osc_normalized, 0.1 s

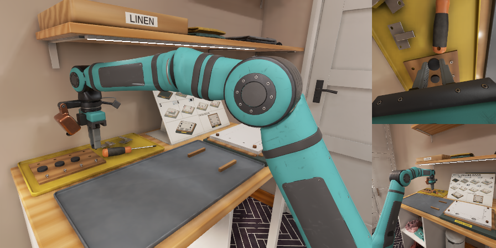R 652 608 58, 0 0 -100, -83 -55 0, 25. Base. Camera -92 430 352, 94 -18 -30, -19 -98 1

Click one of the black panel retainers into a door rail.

[0.009, -0.141, 0.030, 0.000, 0.000, 0.000, 1.00, 0.000, 0.000, 0.000]
